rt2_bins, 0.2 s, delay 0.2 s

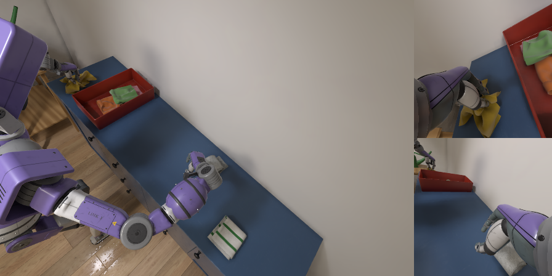R 504 -387 143, -15 28 -95, 73 68 9, 17, tips 15 24 124, 15 70 126, 6 43 74, -10 40 66. L 431 435 88, 2 0 -100, -93 -37 -2, 0, tips 14 -37 125, 24 -52 126, 7 -52 127, -10 -43 56. Base. Camera 180 -614 1000, 49 26 -83, 67 -73 16

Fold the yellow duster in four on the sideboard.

0 128 128 128 128 128 128 210 128 128 128 128 128 128 128 128 128 128 128 128 130 129 136 128 128 128 255 128 128 128 128 128 128 128 128 128 128 128 128 128 128 128
